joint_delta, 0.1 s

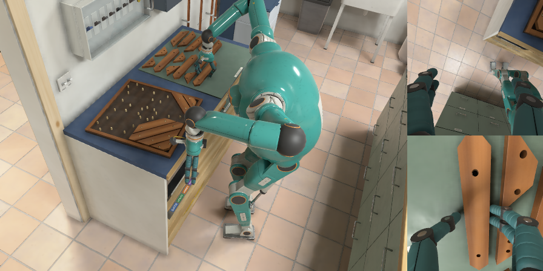R joints 51 109 -61 125 88 -56 56, 330 -430 27, 1 -1 -100, 94 -33 1, 50, tips 0 -34 146, 12 33 147, -12 33 147. L joints 73 129 -52 130 -62 78 -65, 301 415 224, 0 -1 -100, 0 -100 1, 126, tips 0 75 145, 12 -74 147, -12 -74 147. Torso joints 432. Base. Camera 238 1226 1209, 3 -70 -71, -99 -10 6

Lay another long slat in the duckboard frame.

R498499499500497503501499t500500500m500499500
